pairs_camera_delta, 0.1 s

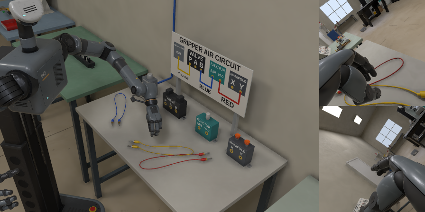R -459 242 1028, 95 -29 12, 25 44 -86, 96, tips 17 -13 122, 29 106 124, 6 107 125, -18 107 121. L -38 134 1707, -2 90 44, -36 -42 83, 26, tips 17 -26 124, 25 -68 124, 6 -68 124, -13 -40 67. Base. Camera 2059, 1 -82 -58

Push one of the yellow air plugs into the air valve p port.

R: position x=+0 y=+0 z=+0 | L: position x=-24 y=+5 z=+27 rotation rx=+4.9 ry=+9.7 rz=+6.3 grip=+1 thumb thumb_x=+0 thumb_y=+0 thumb_z=+0 index index_x=+0 index_y=+0 index_z=+0 middle middle_x=+0 middle_y=-1 middle_z=+0 ring ring_x=+0 ring_y=+0 ring_z=+0 | base forward=+0 left=+0 turn_left=+0.0
